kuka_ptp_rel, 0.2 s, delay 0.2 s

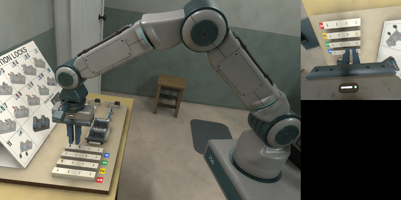R joints 2 44 -15 84 12 54 -98, 635 -123 915, -1 -1 -100, 98 -22 -1, 9. Torso joints 519. Base. Camera 572 464 1390, -23 -85 -47, -97 19 14

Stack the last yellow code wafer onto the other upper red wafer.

PTP_REL {A1 -0.67, A2 1.92, A3 0.38, A4 -1.59, A5 0.10, A6 -0.36, A7 1.16}
GRIP(9.5)
